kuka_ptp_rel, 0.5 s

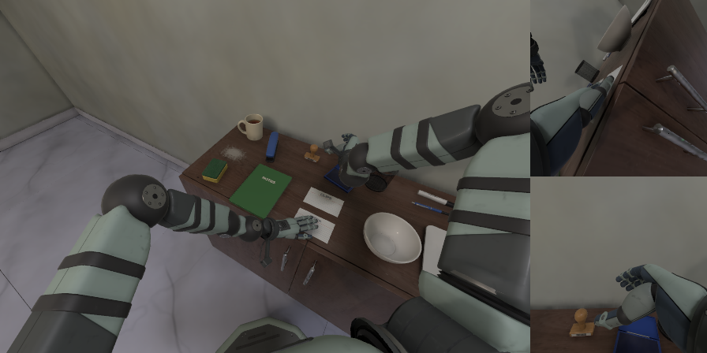R joints 136 37 12 116 35 58 53, 586 -380 949, 81 11 -58, 32 -91 28, 66, tips 13 0 105, 18 78 105, 3 79 105, -11 79 102. L joints 99 -12 32 90 -20 10 -71, 392 -184 744, 3 -27 -96, -12 96 -27, 26, tips 47 -87 62, 22 -121 80, 3 -130 83, -15 -122 81. Torso joints 666. Camera 130 -21 1396, 63 -16 -76, -24 -97 0

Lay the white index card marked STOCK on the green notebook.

R: GRIP(65.3)
L: PTP_REL {A1 2.04, A2 3.17, A3 -2.08, A4 10.80, A5 -3.31, A6 6.24, A7 -4.66}
L: GRIP(23.7)
L: SET_middle({middle_x 0.0, middle_y 1.6, middle_z 2.8})
L: SET_ring({ring_x -0.6, ring_y -0.2, ring_z 1.5})
